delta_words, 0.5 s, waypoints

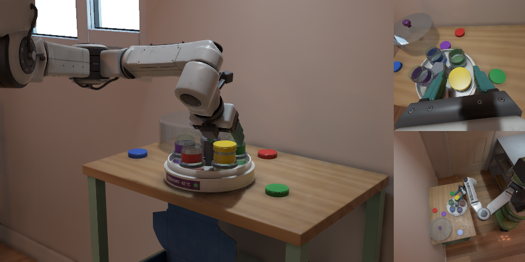R 67 343 1246, 31 67 68, 91 0 -41, 63. Camera 469, 0 25 97, 100 0 0

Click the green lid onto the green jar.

R right 48 up 17 near 51 tipaway 1 cw 16 open 11
